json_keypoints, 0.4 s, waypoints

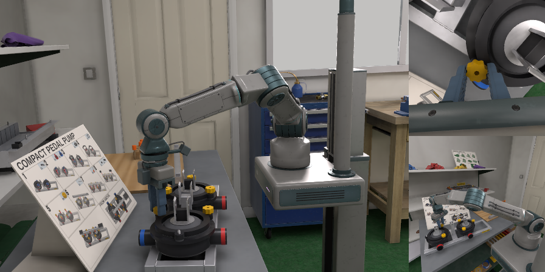R 530 449 975, 1 1 -100, -53 85 0, 28. Base. Camera 464 1494 1399, -6 -97 -22, -100 7 -4
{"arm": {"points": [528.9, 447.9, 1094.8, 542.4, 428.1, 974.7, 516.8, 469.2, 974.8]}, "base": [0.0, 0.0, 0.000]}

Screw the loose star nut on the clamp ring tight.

{"arm": {"points": [526.9, 448.1, 1094.5, 542.0, 423.3, 974.5, 511.5, 473.1, 974.6]}, "base": [0.1, 0.0, 0.001]}
